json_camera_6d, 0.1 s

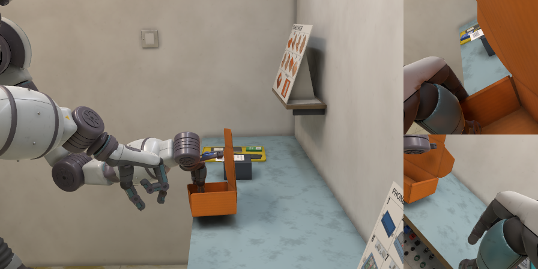R -127 162 1158, 20 94 27, 93 -27 25, 16, tips 22 33 153, 23 84 155, 9 54 93. L -2 195 1621, 13 91 40, 7 40 -92, 9, tips 21 -39 154, 23 -81 155, 8 -55 94. Base. Camera 1388, -3 -97 -24
{"right": {"position": [-0.127, 0.162, 1.158], "rotation": [-0.307, -0.205, 0.929, 0.930, -0.271, 0.247], "gripper": 0.016, "thumb": [0.022, 0.033, 0.153], "index": [0.023, 0.084, 0.155], "middle": [0.009, 0.054, 0.093]}, "left": {"position": [-0.002, 0.195, 1.621], "rotation": [0.989, -0.150, 0.009, 0.068, 0.396, -0.916], "gripper": 0.009, "thumb": [0.021, -0.039, 0.154], "index": [0.023, -0.081, 0.155], "middle": [0.008, -0.055, 0.094]}, "base": [0.000, 0.000, 0.000]}

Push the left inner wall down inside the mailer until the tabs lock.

{"right": {"position": [-0.125, 0.163, 1.158], "rotation": [-0.307, -0.206, 0.929, 0.931, -0.270, 0.247], "gripper": 0.016, "thumb": [0.021, 0.032, 0.153], "index": [0.023, 0.084, 0.155], "middle": [0.009, 0.054, 0.093]}, "left": {"position": [-0.001, 0.208, 1.625], "rotation": [0.988, -0.153, 0.007, 0.067, 0.386, -0.920], "gripper": 0.002, "thumb": [0.021, -0.045, 0.154], "index": [0.023, -0.080, 0.155], "middle": [0.008, -0.054, 0.094]}, "base": [0.000, 0.000, 0.000]}
